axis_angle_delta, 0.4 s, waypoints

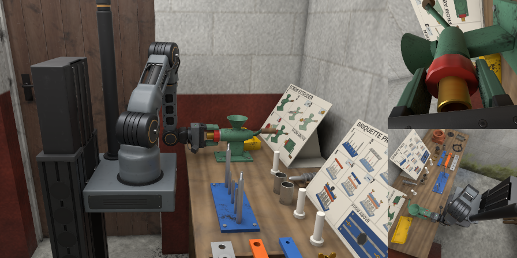R 340 275 905, 100 4 0, 0 6 -100, 59. Base. Camera 213 -995 1366, 3 95 -32, 100 -3 1

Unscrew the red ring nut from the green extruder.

position: 0.0 -0.3 -0.1; rotation: -1.00 -0.04 0.00 31.2; gripper: 7.4
base: 0.0 0.0 0.0
